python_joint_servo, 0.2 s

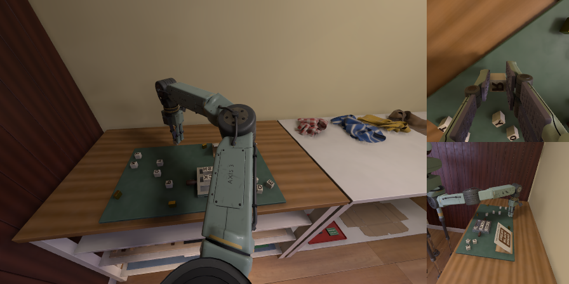R joints 25 110 -98 68 -69 91 78, 841 106 85, 1 0 -100, -59 -81 0, 23. Torso joints 591. Base. Camera 242 -9 513, 78 -9 -62, -11 -99 0
arm.servo_j([0.429, 1.929, -1.704, 1.181, -1.199, 1.585, 1.364])
arm.gripper.move(0.023)
torso.move(0.591)
base.move(0.000, 0.000, 0.000)

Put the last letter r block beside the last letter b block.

arm.servo_j([0.589, 1.955, -1.618, 1.399, -1.187, 1.592, 1.096])
arm.gripper.move(0.000)
